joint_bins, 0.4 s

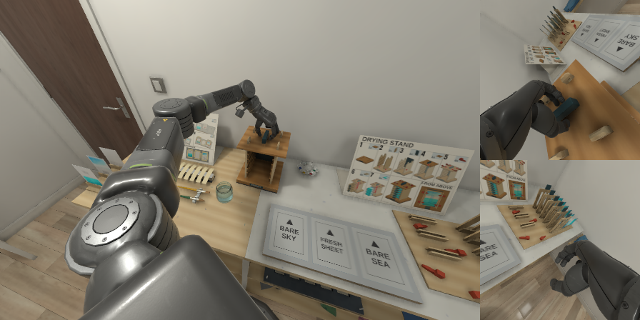R joints 110 66 -112 128 -123 86 -82, 417 -310 265, 0 0 -100, 83 -56 0, 34, tips 14 22 125, 23 71 125, 6 71 126, -10 40 66, -21 39 60. L joints 91 57 -92 55 122 -67 -77, 578 430 262, 18 9 -98, -43 90 1, 37, tips 14 -20 124, 24 -73 126, 7 -72 125, -10 -40 66, -21 -40 59. Torso joints 394. Base. Head 46 42. Camera 51 61 674, 52 53 -67, 72 -70 0

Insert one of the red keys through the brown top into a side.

128 128 128 128 128 128 128 91 128 128 128 128 128 128 128 128 128 128 128 128 128 128 128 139 127 130 127 124 118 134 100 128 128 128 128 128 128 128 128 128 128 128 128 128 128 128 128 128 128 128 128 128
